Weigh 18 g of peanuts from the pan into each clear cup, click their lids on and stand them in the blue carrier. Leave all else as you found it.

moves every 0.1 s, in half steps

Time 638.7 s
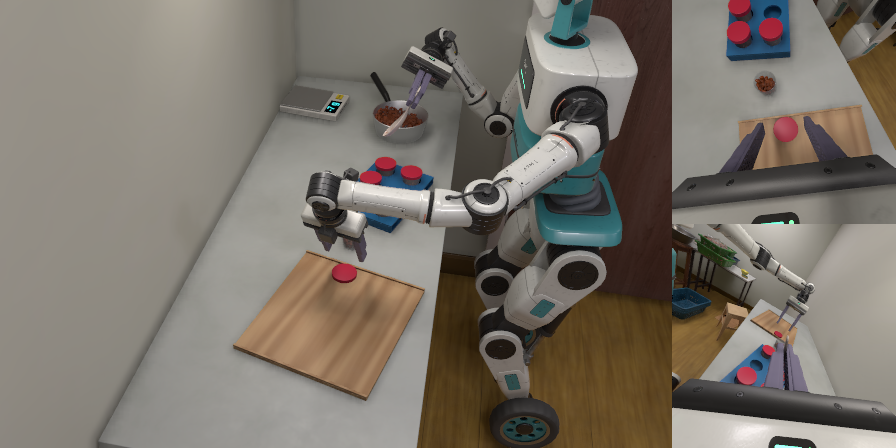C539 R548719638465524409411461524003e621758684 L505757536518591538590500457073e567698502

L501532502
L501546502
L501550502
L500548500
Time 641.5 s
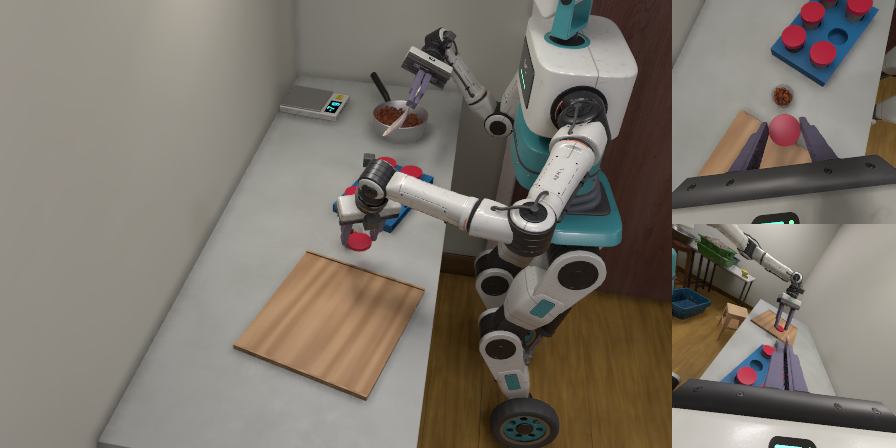C539 R548719638465524409411461523003e621758684 L512756547490591540598501522057e585697485

L527500534502430499500
L525500530504438499500
L522500525504446499500
L518500520501454498500
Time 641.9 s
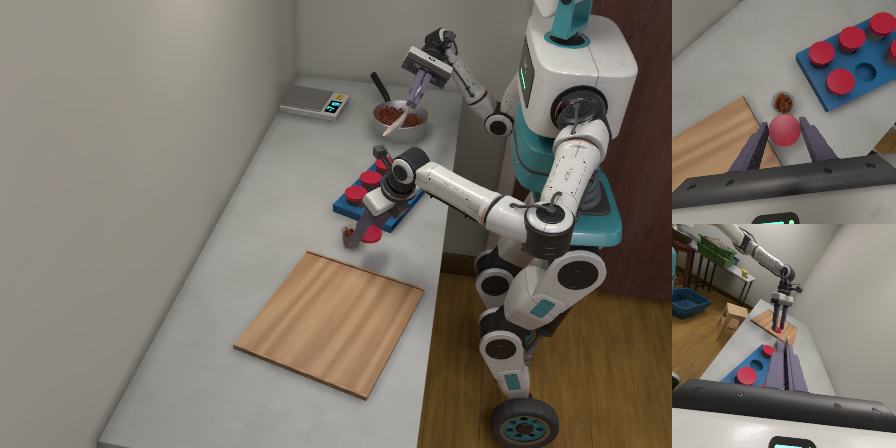C539 R548719638465524409411461524003e622757684 L518756554471590531574500568057e592695481

L513500515501464498500
L509500510500478500500
L506502507500488500500
L503500503500494500500
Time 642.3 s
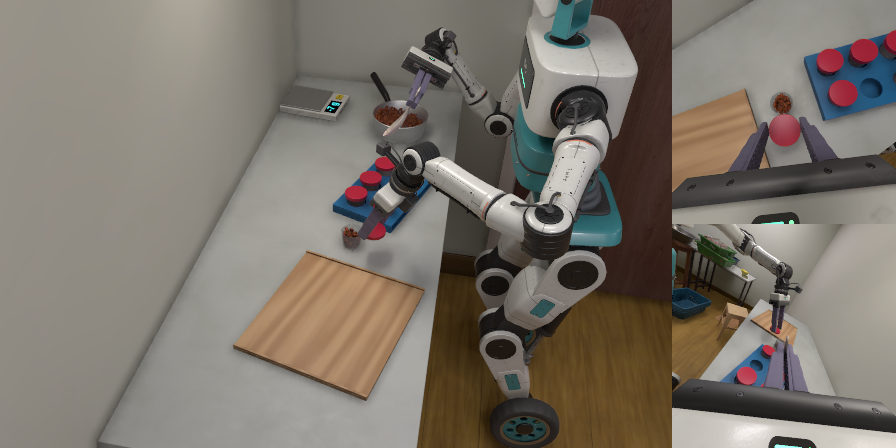C539 R548719638465524409411461524003e622757684 L519756556466590527562500578057e592695481

hold
hold
hold
L493502504
L486504510
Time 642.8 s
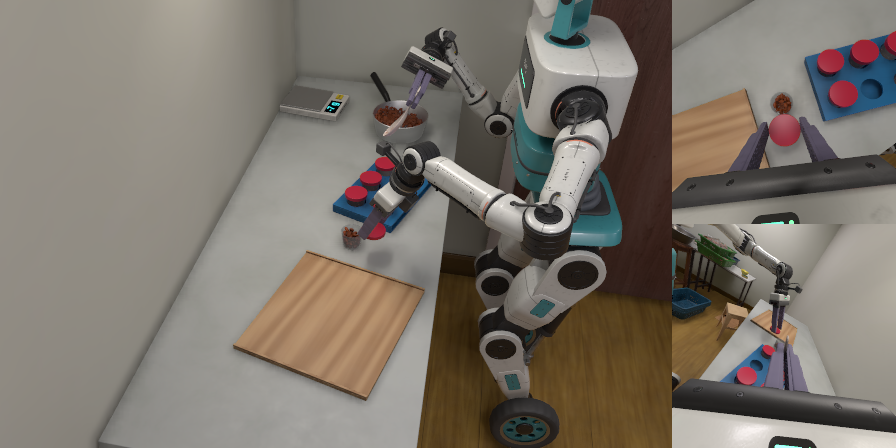C539 R548719638465524409411461524003e622757684 L519756556466590526562500578057e591696482

L473506520
L461506530500498500500
L454510536
L456514534
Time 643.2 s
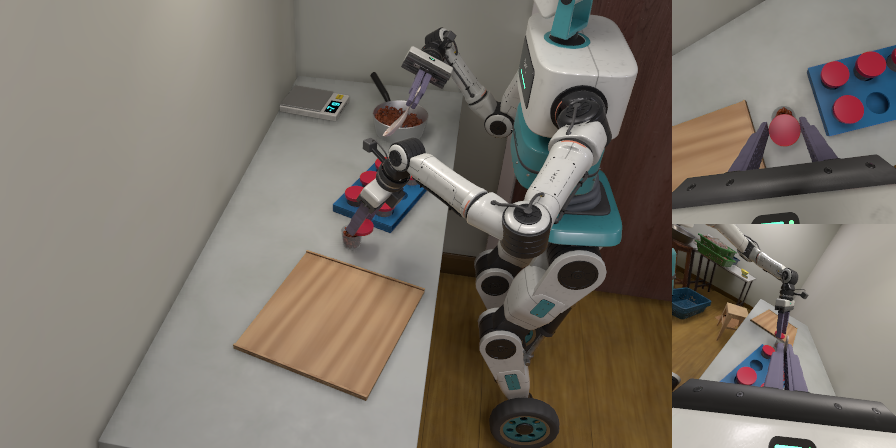C539 R548719638465524409411461524003e622757684 L511757562466590526562500579057e583700488

L471520521
L488526508
L499526502
L502518501e500500500
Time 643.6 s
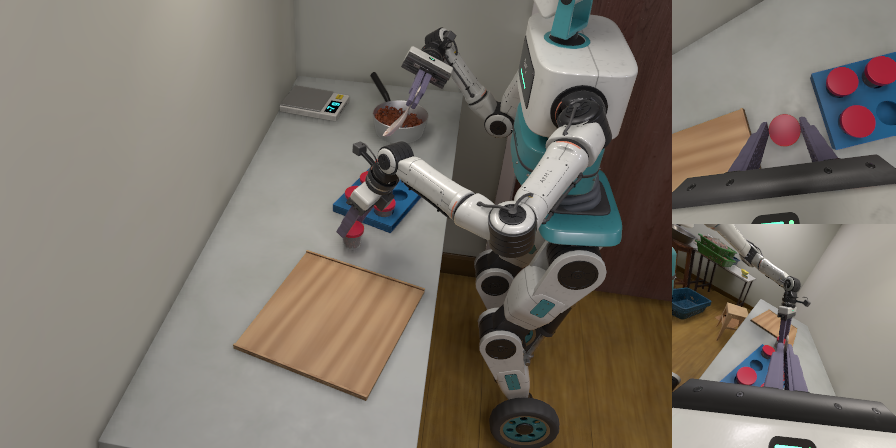C539 R548719638465524409411461524003e622757684 L507762565466590526561500579057e580703491

L500508500e499496498
L499502498
hold
hold
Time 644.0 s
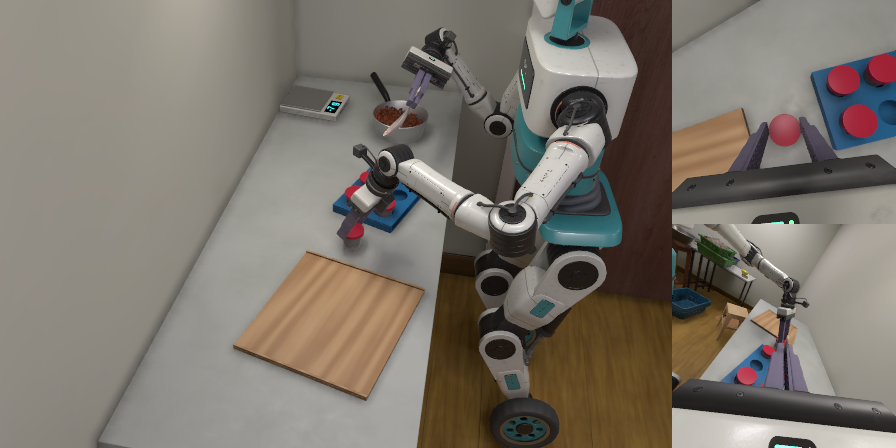C539 R548719638465524409411461524003e621758684 L507763565466590526561500579057e580702491

L500502500500500500509
hold
hold
hold
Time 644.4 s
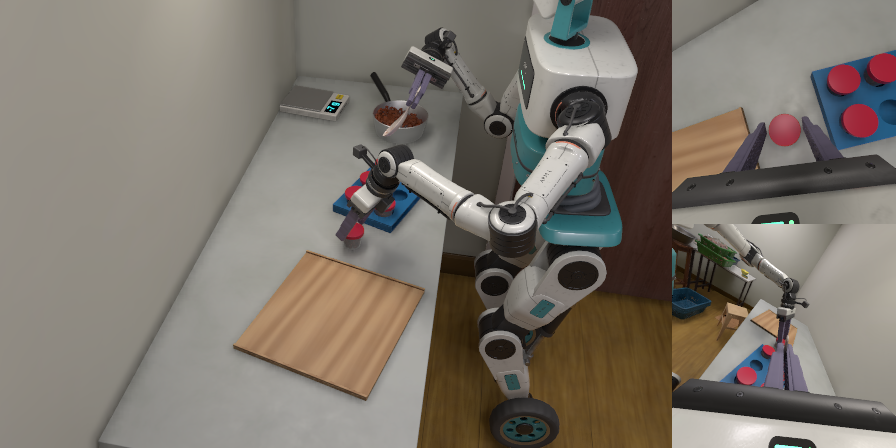C539 R548719638465524409411461524003e621758684 L507764565466590526561500579066e580702491

hold
L498492501
L496486501499500498500
L497484503
L497486503
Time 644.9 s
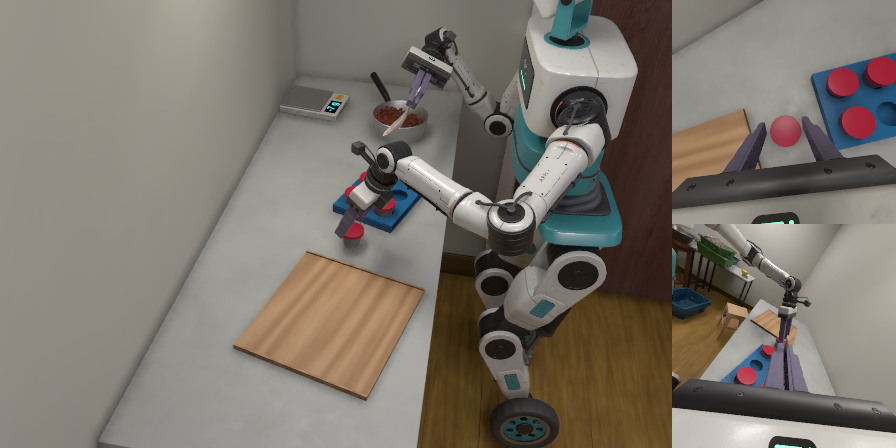C539 R548719638465524409411461524003e621758684 L507761565467591526561500579066e579702491

hold
hold
L500500500
L500500500500502500467
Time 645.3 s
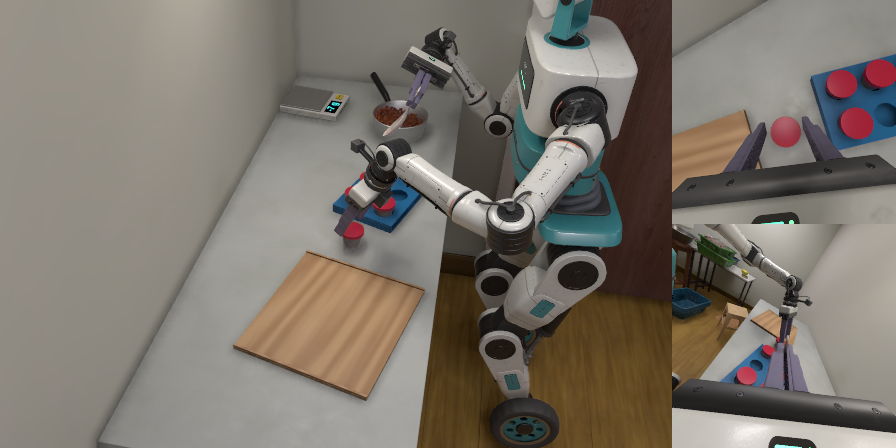C539 R548719638465524409411461524003e621758684 L507760566467591526562500579066e578701491

hold
hold
hold
hold
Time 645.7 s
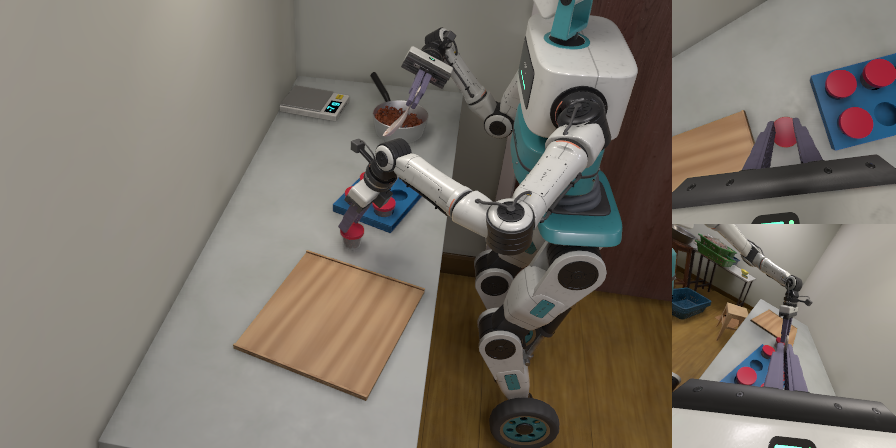C539 R548719638465524409411461524003e621758684 L507760565467591526562500578033e578701491

hold
L500504500
L500512500
L500520500
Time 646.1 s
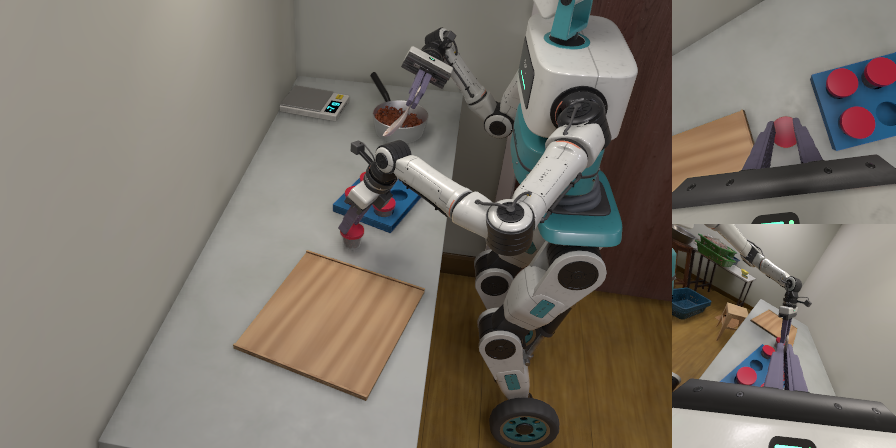C539 R548719638465524409411461524003e621758684 L506761566467591526562500578033e579702491

L500526500
L502534499
L502542499
hold
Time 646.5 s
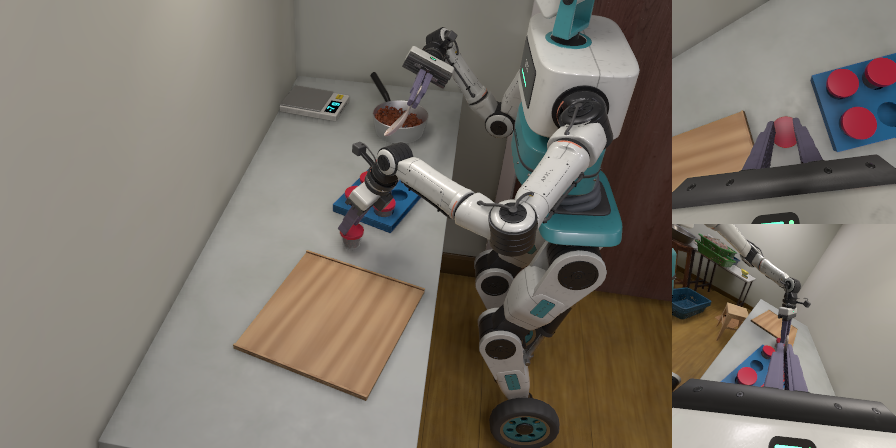C539 R549719638465524409411460524003e621758684 L506762566465590527562500578033e579702491

L501536498
L501524498
L502510499
L502500499
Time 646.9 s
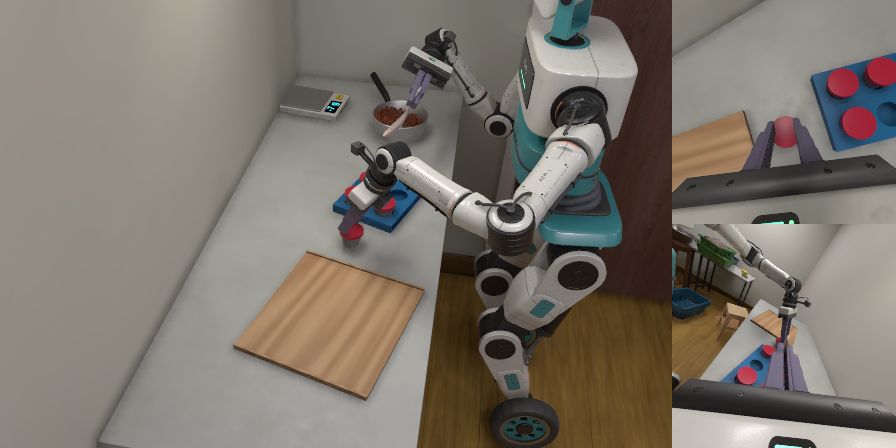C539 R548719638465524409411461524003e621758684 L506762566467591526562500578033e579702491

L502492499
L502490499
hold
hold
hold
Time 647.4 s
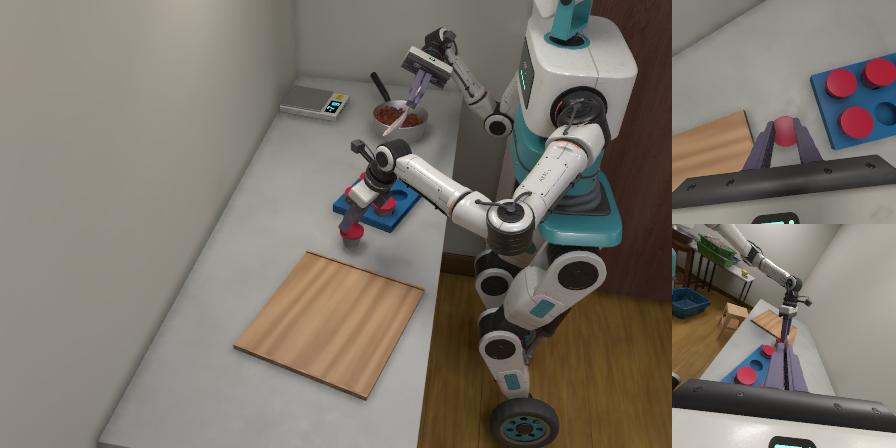C539 R548719638465524409411461524003e621758684 L507761565467591526562500578033e579702491

L500500500500498500536
hold
hold
hold
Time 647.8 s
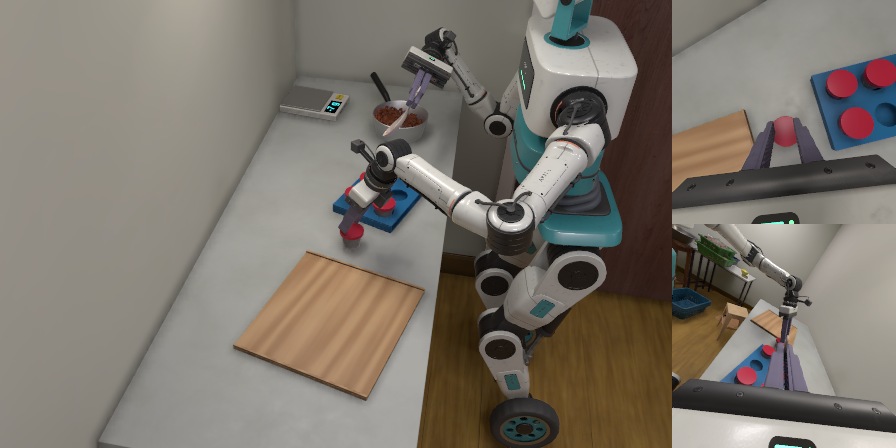C539 R548719638465524409411461524003e621758684 L507760565467591526561500579046e579702491

hold
hold
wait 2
L500504500
L503512497
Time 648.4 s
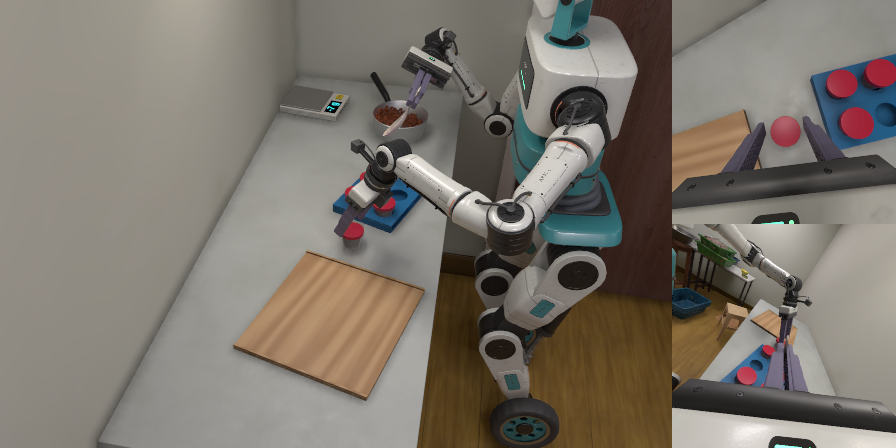C539 R548719638465524409411461524003e621758684 L507761565467591526561500579069e579702491

L505518496
L507520494
L505516496
hold
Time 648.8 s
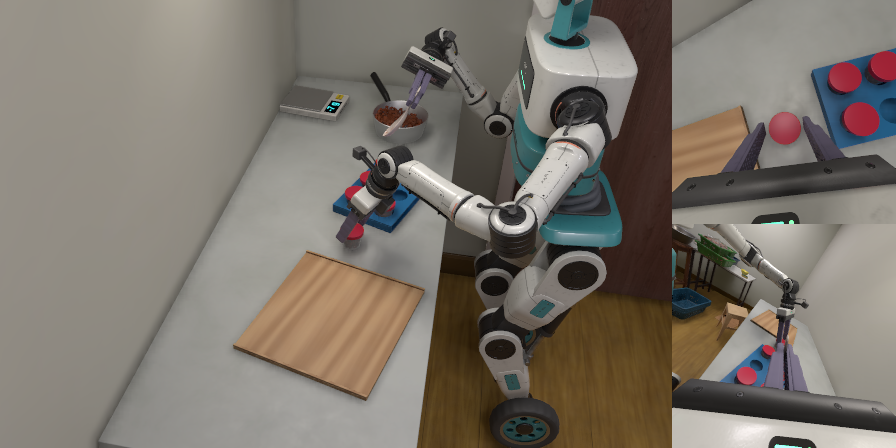C539 R548719638465524409411461524003e621758684 L508764565467591526561500579069e580703491

hold
L499500498499500502486
hold
L500500500500500500500
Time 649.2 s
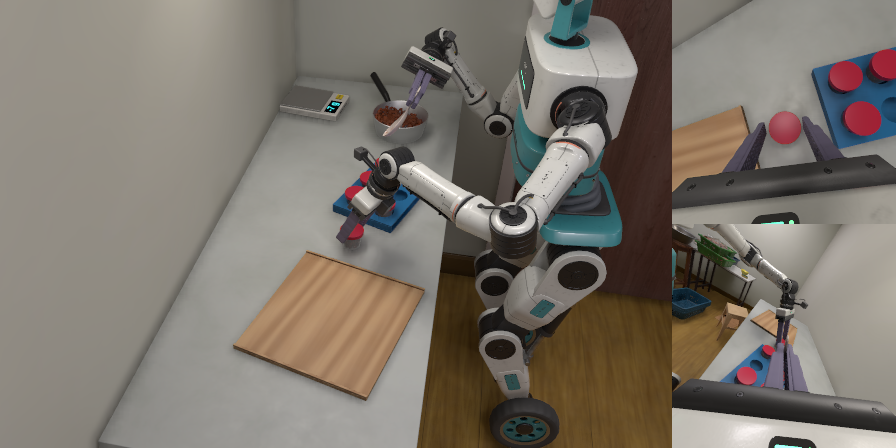C539 R548719638465524409411461524003e621758684 L508765564466591526561501579057e580703490

hold
hold
hold
hold
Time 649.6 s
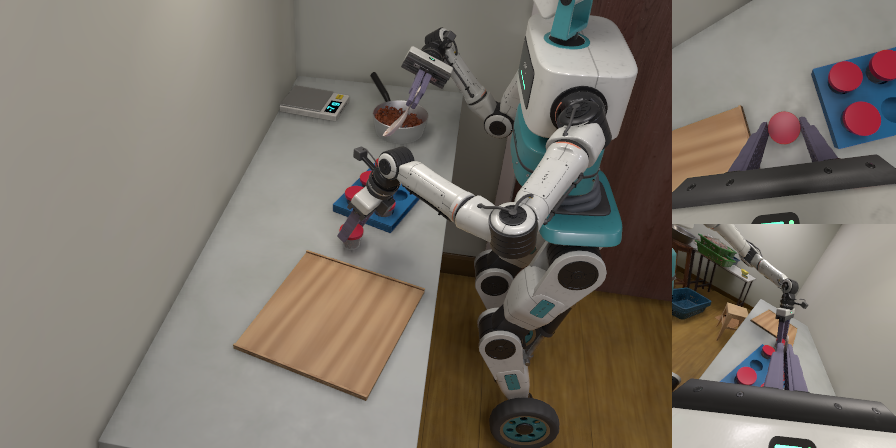C539 R548719638465524409411461524003e621758684 L508765564466591526561500579057e580703491

L500490500
L501476502
L503454503
L507440510500504500500
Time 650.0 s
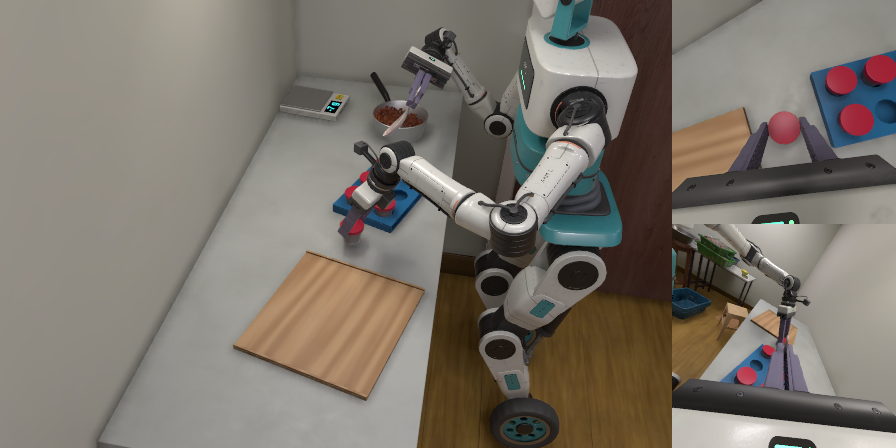C539 R548719638465524409411461524003e621758684 L508761565466591526561500579057e580701490

L521444529500514500500
L536456552500522500500
L549476569500528500500
L557492579499532498500e476500519
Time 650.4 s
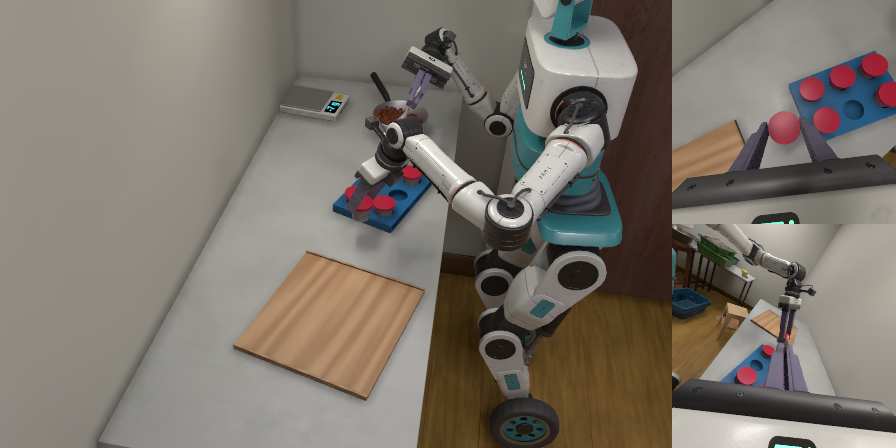C539 R548719638465524409411461524003e621758684 L514750573469590530570501571057e576700493

L559500581499534498500
L559500581502534499500
L561502580502534499500
L560500578500534500500
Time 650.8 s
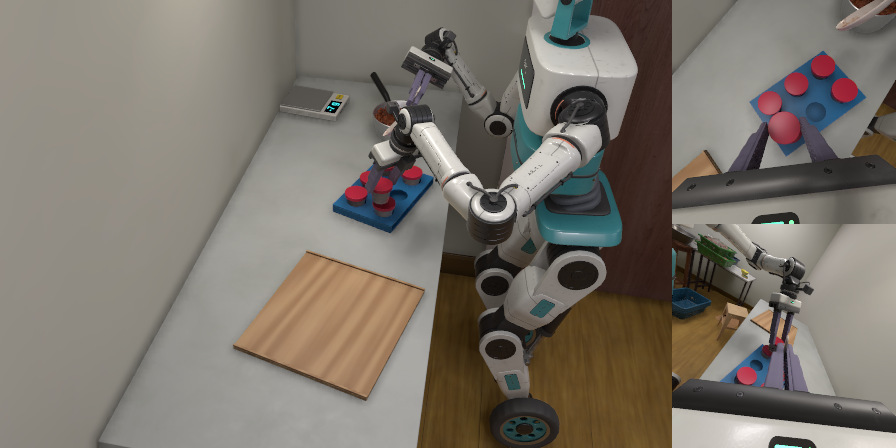C539 R548719638465524409411461524003e621758684 L528750593479591537588500548057e570701499

L554500572500532500500
L548500563501528498500
L534500544501518498500
L520500525500510500500
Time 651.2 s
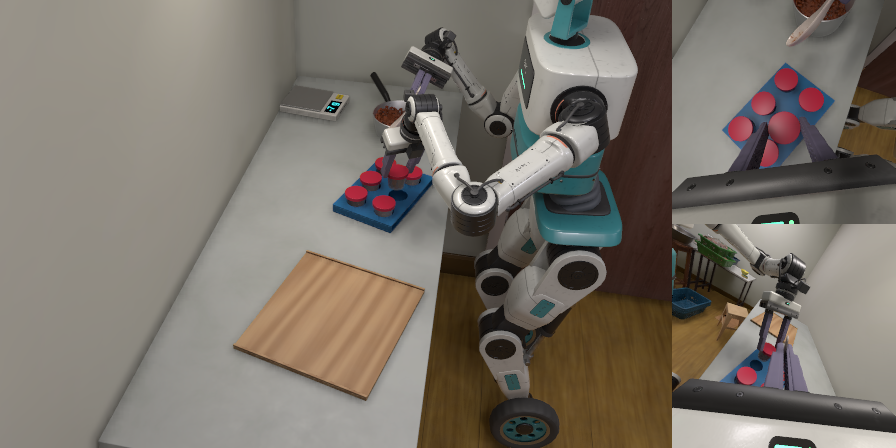C539 R548719638465524409411461524003e621758684 L539750606488591540596500529057e564703508

L510500512500506500500
hold
hold
hold
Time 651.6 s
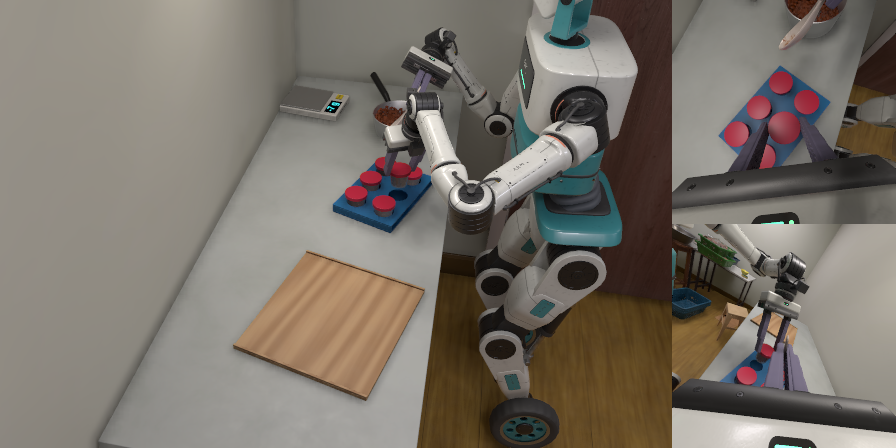C539 R548719638465524409411461524003e621758684 L540750608489591541596500527057e564703509

hold
hold
L500508500
L500520500
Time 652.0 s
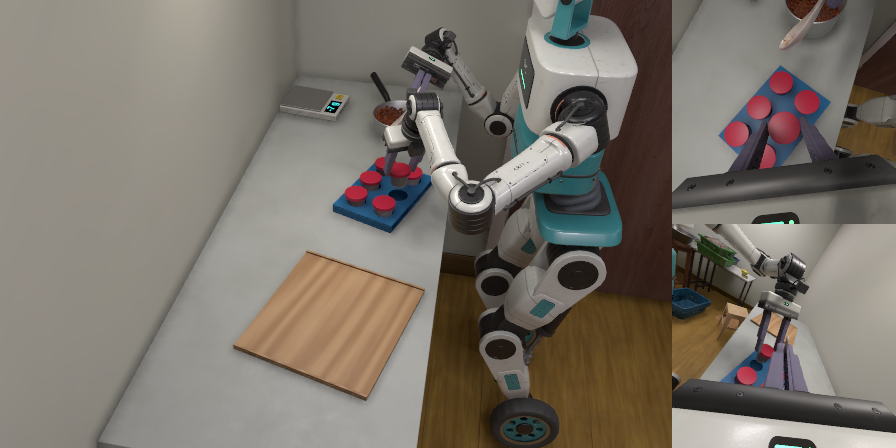C539 R548719638465524409411461524003e621758684 L540750608489591541596500527057e564704509

L498534499
L498544499
L500542500
L502534499
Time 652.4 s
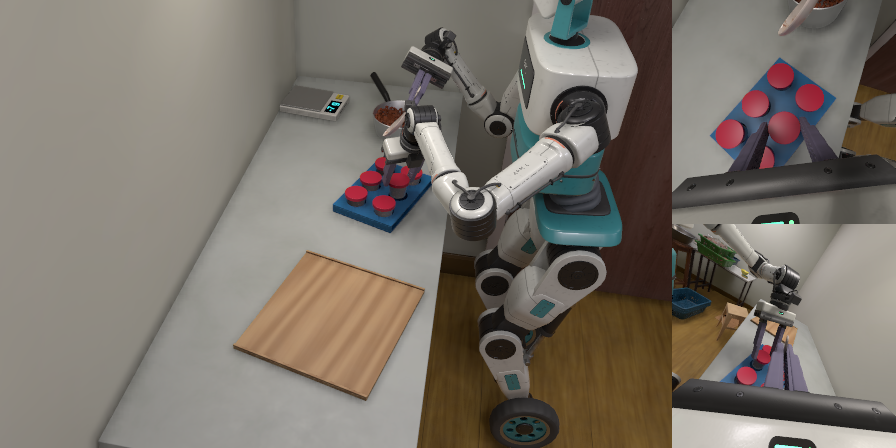C539 R548719638465524409411461524003e621758684 L540759608489591541596499527057e565707508

L500526500
L500522500
L500512500
hold
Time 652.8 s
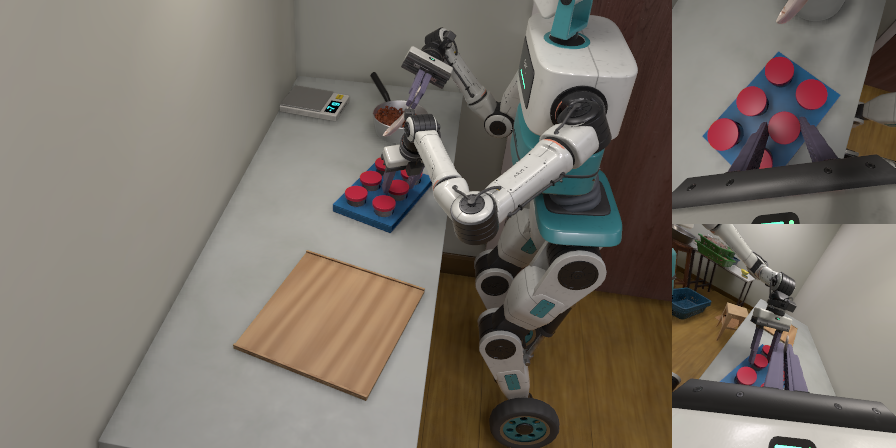C539 R548719638465524409411461524003e621758684 L540763608489591541596500527057e566709508

hold
L500500500500500500511
hold
hold
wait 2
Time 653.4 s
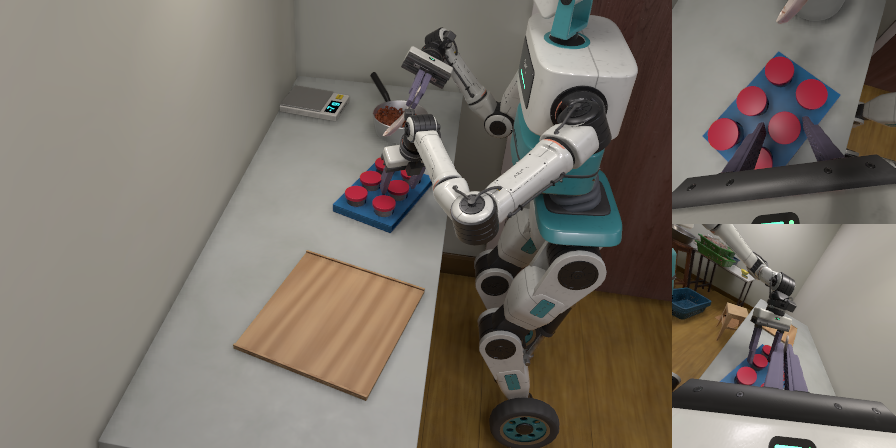C539 R548719638465524409411461524003e621758684 L540763608489591541596500527068e566710508

hold
L500498500
L500488500
L500472500
R503500495499498502500 L498446499
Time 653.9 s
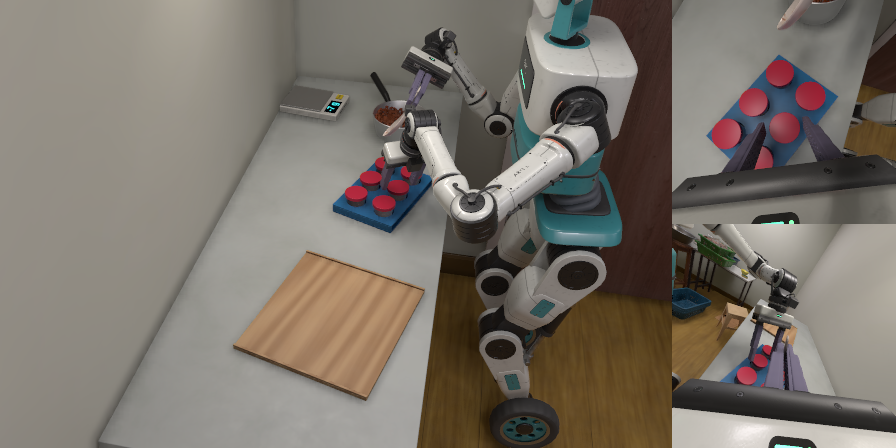C539 R548719638465524409411461524003e621758684 L540761608489591541596500527068e566708508

R507500488500494506500 L495422497500498500500e485460500
R514502475499488511500 L486408487500496500500
R520504463498482515500 L475404478500494500500
R523506452496476522500 L463408467500490500500
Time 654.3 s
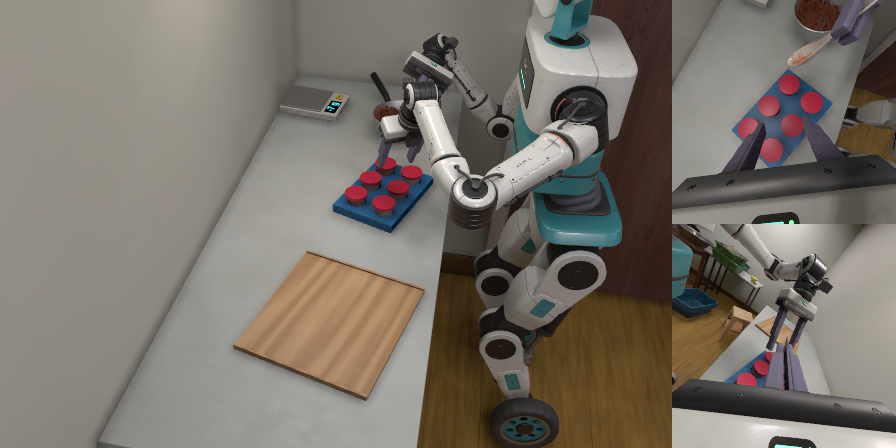C539 R552720632473519406414452515003e622758682 L536739604487591540595500531068e563699507

R525508445495470526500e509502502 L455414459500488500500
R525512443495468526500e502500506 L452422458500488500500
R522514446495470526500e493500490 L456432465500488500500
R520516446496470528500e483498478 L469452474500492500500
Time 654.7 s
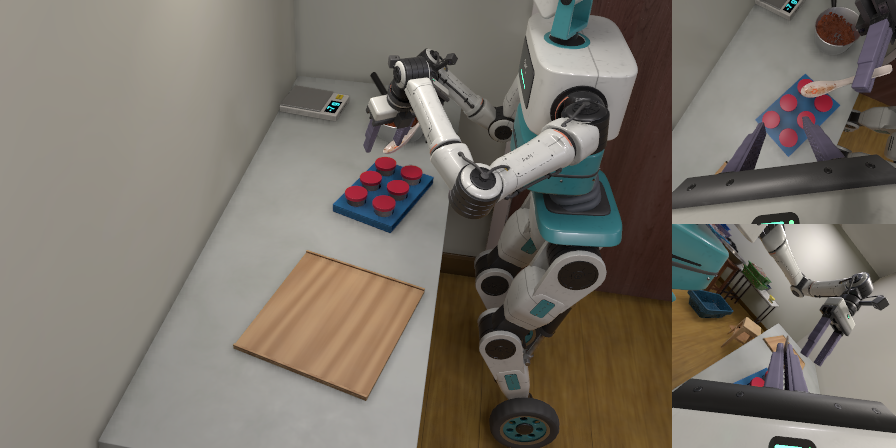C539 R557723619493512401424435497003e623759680 L526723596484590539592500539068e563691505

R518518447496468528500e477496478 L480470483500496500500
R511518447496468528500e469492486 L490486493
R508518448498470528500e464488504 L498498499498498501500
R504520451498472528500e459486504
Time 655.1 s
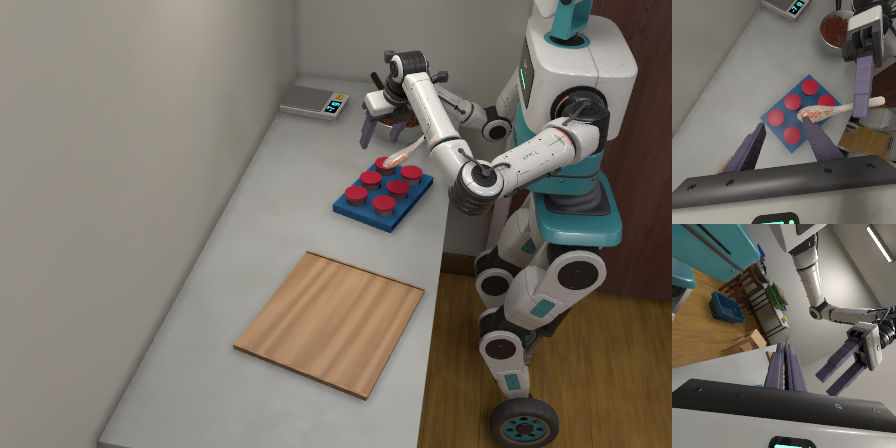C539 R560727607515510402442420483003e616757678 L524720594483591539591500541068e563689505

R501520454496472528500
R498518459497474524500e456482492
R496514466497480520500e462480505
R496510478498488513500e474486505 L500500500
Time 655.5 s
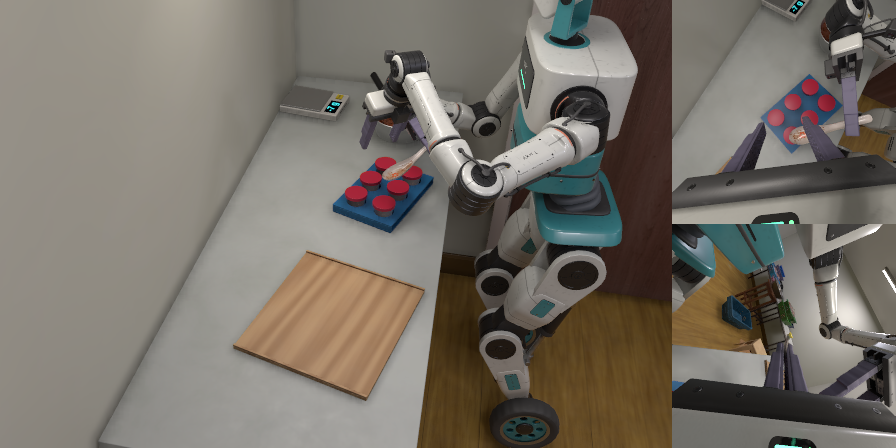C539 R559730599531511406460411477003e607753677 L524720594483591538591500541068e563689505

R497506488500494506500
R498504494501496504500
hold
hold
hold
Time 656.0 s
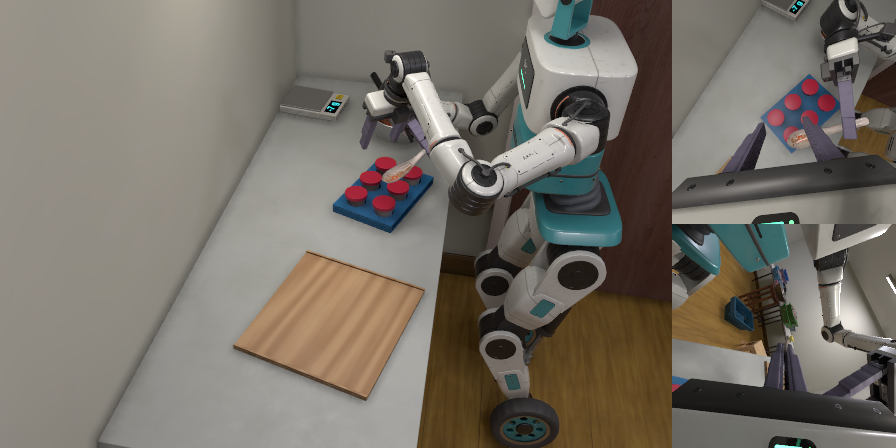C539 R559731598534512407463410475003e604752677 L524720594483591539591500541068e563689505

L500500500502504499497
L502498499504510501492
L506498500507520502500
L509496502509528504484
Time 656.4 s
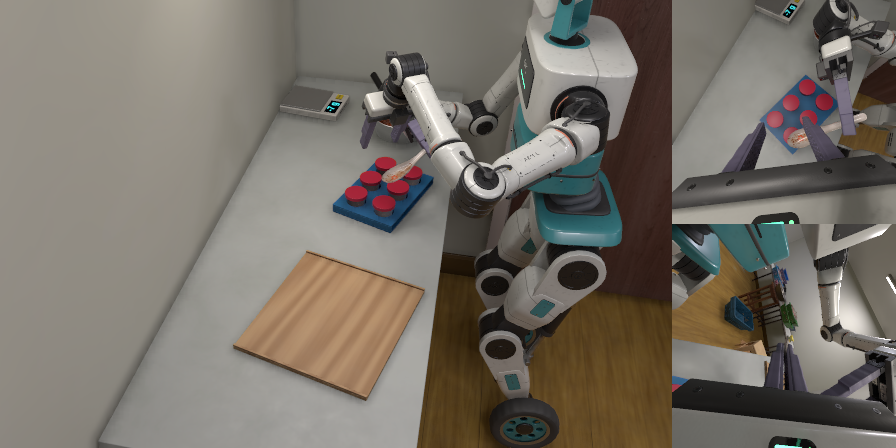C539 R559731598533512406463410475003e604752677 L525720594486589542594500533068e564690504

L511496501514538504500
L515496500516548506488
L518494499521558506500
L522492498522564504496
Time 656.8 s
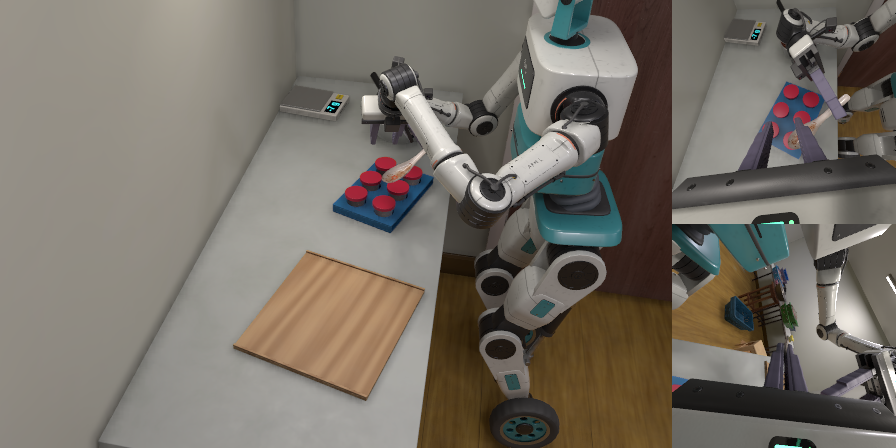C539 R559731598533512406463410475003e604752677 L528719594500583556600502498040e567694501

L524494497523568502500
L526494497525570499500
L527494494524568495500
L527496492523566493500
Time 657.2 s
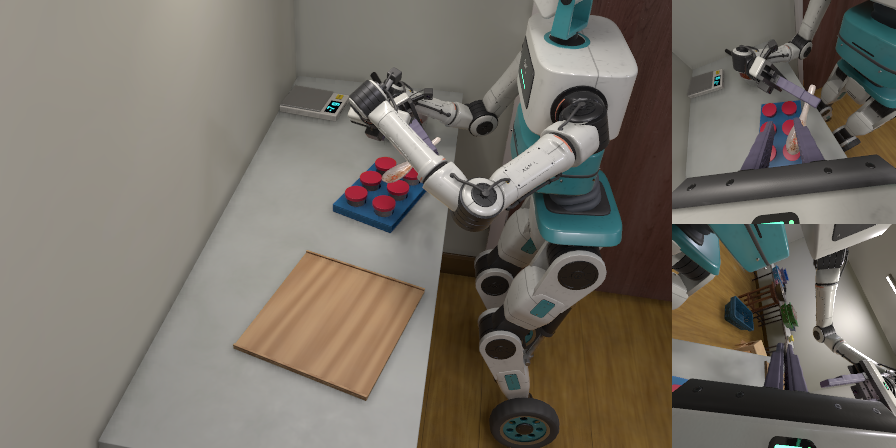C539 R559731598533512406463411475003e604752677 L534717593532571562586506450036e564699506

L524496491521562492500e469502551
L522498491517554493500e471486544
L517508493513538496500e481482526
L508522493508524498500e490490515
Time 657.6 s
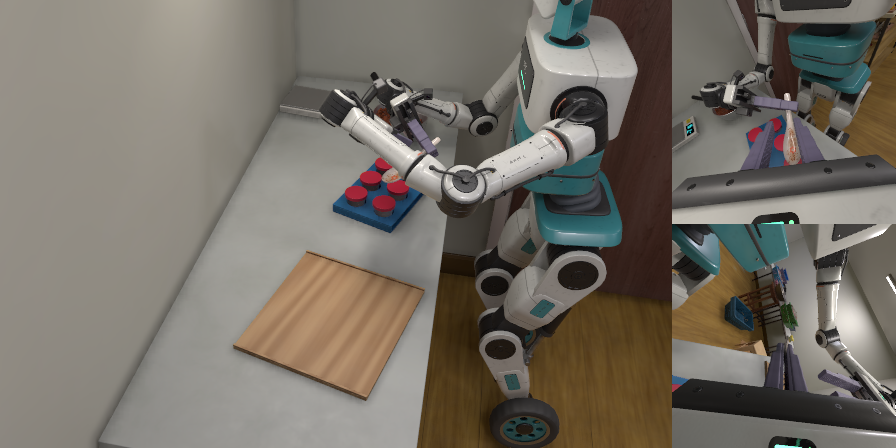C539 R559731598533512406463411475003e604752677 L538717591559561554561511421036e558698515

L505528494504512499500e496502507
L502528499
L500518500
L500506500498500501500
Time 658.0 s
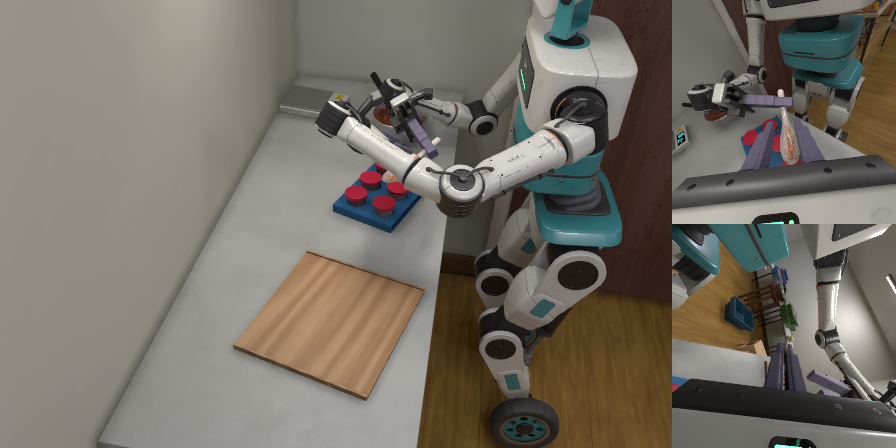C539 R559731598533512406463411475003e604752677 L539722591562559552556512418036e558699516

hold
hold
L506506507
L515514514
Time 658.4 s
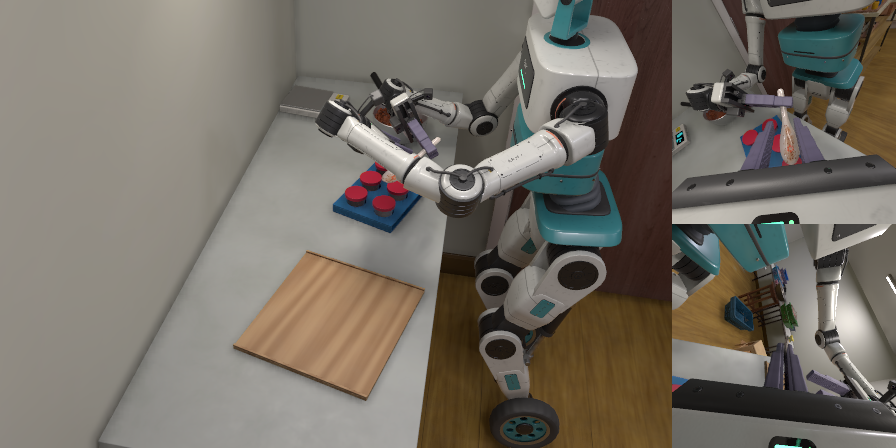C539 R559731598533512406463411475003e604752677 L539723591562560551556512418036e558699516

L527526521
L535536527502500499500
L536536529
L531530526
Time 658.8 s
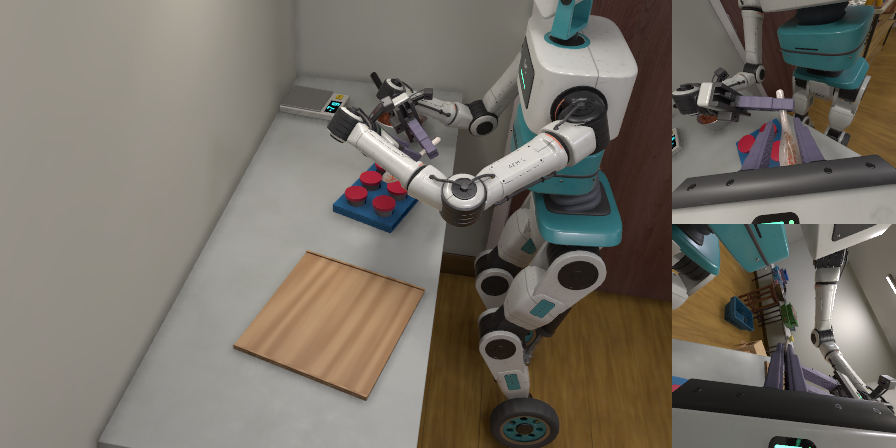C539 R559731598533512406463411475003e604752677 L546730597562559551556512418036e560704514

L525522520
L519516515
L510510507
hold
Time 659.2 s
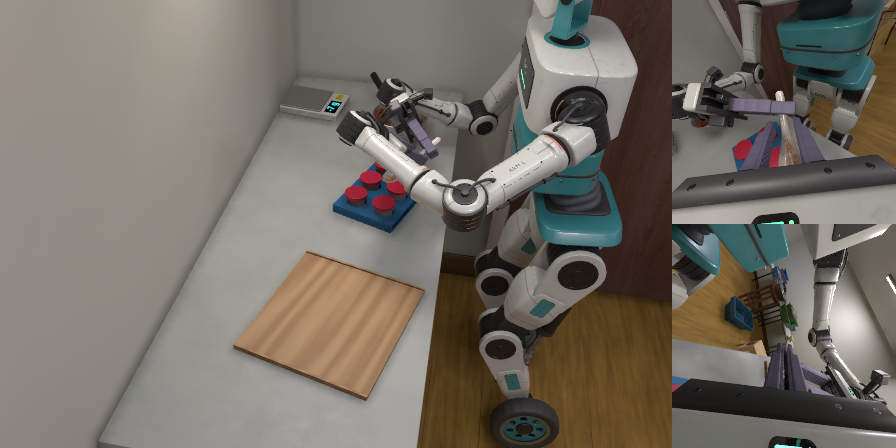C539 R559731598533512406463410475003e604752677 L550734600562559551556512418036e561706514

L500500500
L500500500500498500495
hold
L500500500500500500500
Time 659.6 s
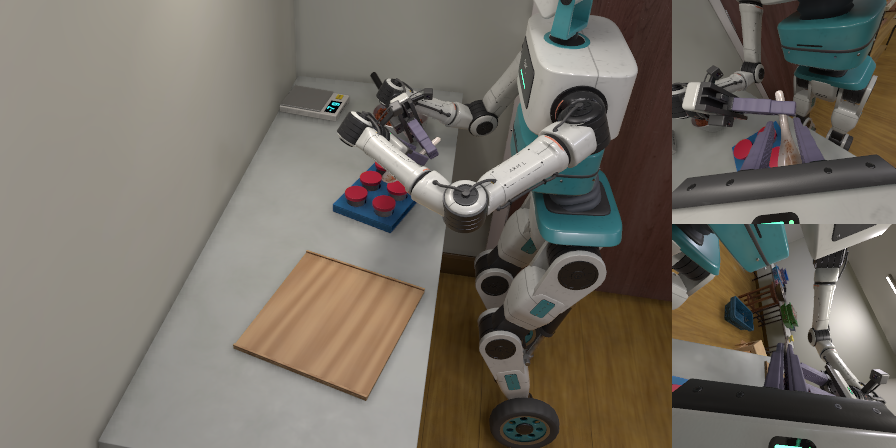C539 R559731598533512406463410475003e604752677 L550734600562559552557512419033e562706513

L500500500500500500495
hold
L500500500500500500495
hold
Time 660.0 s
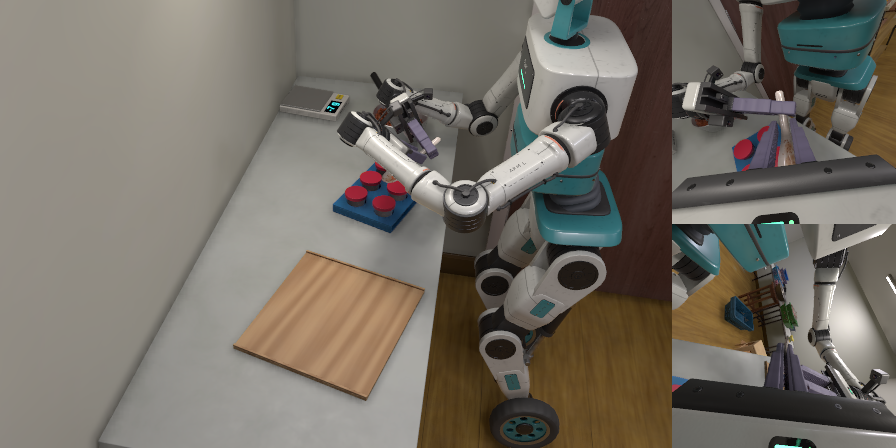C539 R559731598533512406463410475003e604752677 L550734600562559552557512419023e562706513

L500500500500500500495
hold
L499498502500500500495
hold
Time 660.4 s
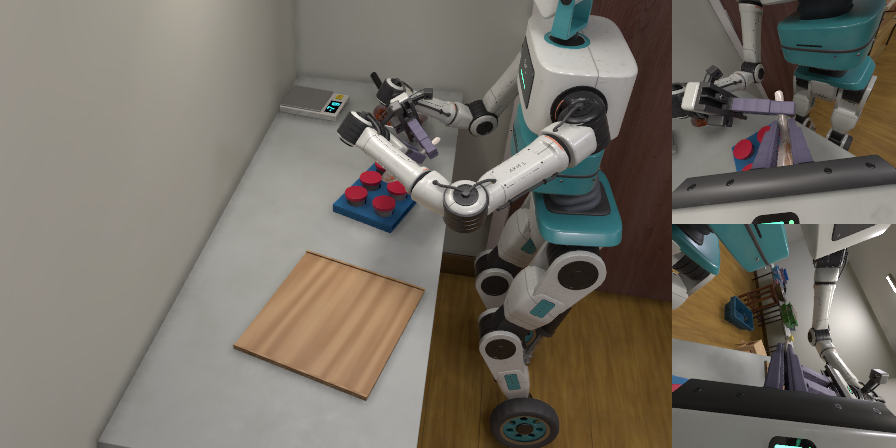C539 R559731598533512406463410476003e604752677 L551734600562559552556512418018e562706513

L499500502500500500495
R501500498500500500500
hold
hold
R501500498500500500524
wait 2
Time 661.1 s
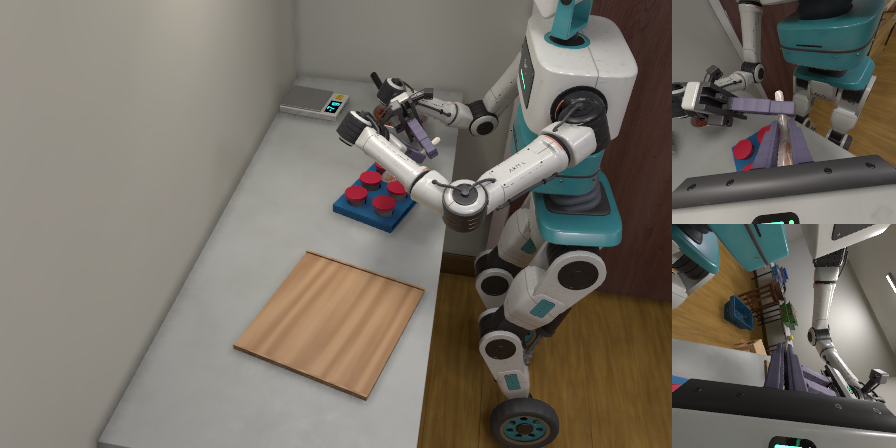C539 R559731598532512406463410476007e604752677 L550734600562559551556512418018e561706514

hold
R502500499
hold
R497500505
R496498514
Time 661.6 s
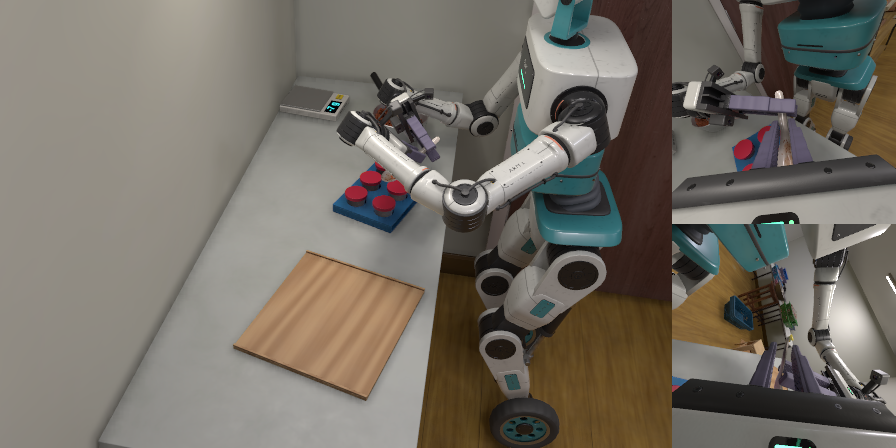C539 R559731598533512406463410476027e604752677 L550734600562559552556512418018e561706514

R489496528e492492523
R484494546e486484546
R481494558e485482548
R480492560e485480550 L500500500
